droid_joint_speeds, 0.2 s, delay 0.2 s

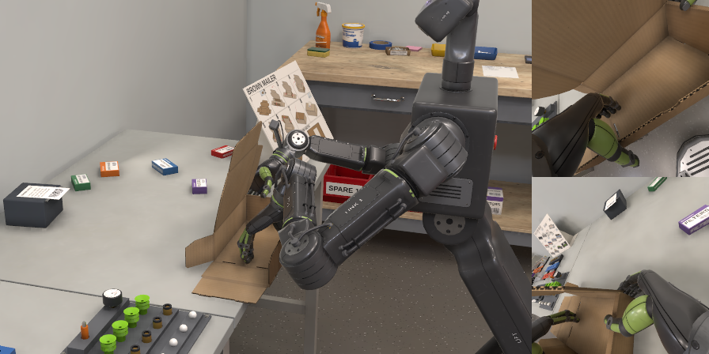R joints 22 33 -19 91 82 -61 44, 501 -122 917, -20 91 -36, 93 5 -38, 48, tips 22 17 124, 21 77 125, 4 83 125, -12 87 121, -28 79 109. L joints 47 34 -67 121 32 -97 69, 397 96 876, -19 3 -98, -98 3 19, 89, tips 15 7 124, 20 -97 125, 4 -97 125, -12 -94 122, -27 -95 107. Torso joints 450. Base. Camera -28 1659 1704, 25 -90 -36, -96 -27 1

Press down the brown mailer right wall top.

[-0.02, 0.02, 0.02, -0.02, 0.03, 0.00, -0.05, 0.64, 0.000, -0.021, 0.002, 0.000, 0.005, 0.000, 0.000, 0.005, 0.001, 0.000, 0.000, 0.000, 0.000, 0.000, 0.000, 0.00, 0.00, 0.00, 0.00, 0.00, 0.00, 0.00, 0.08, 0.000, 0.000, 0.000, 0.000, 0.000, 0.000, 0.000, 0.000, 0.000, 0.000, 0.000, 0.000, 0.000, 0.000, 0.000, 0.000, 0.000, 0.000, 0.00]
